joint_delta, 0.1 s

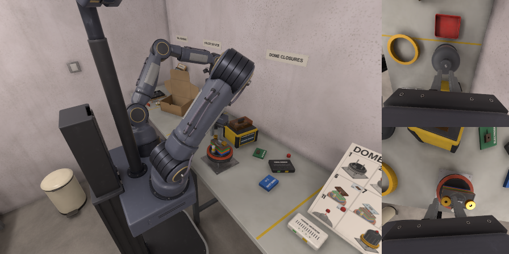R joints -9 33 29 112 -38 57 -134, 372 -40 1008, 0 0 -100, 26 -96 0, 34. L joints -2 38 3 70 -22 75 -79, 566 229 1069, 0 0 -100, 100 0 0, 16. Torso joints 573. Base. Camera -90 -644 1548, 40 74 -54, 86 -51 -7

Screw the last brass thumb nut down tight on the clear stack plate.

R519507524500486508397500 B500500500
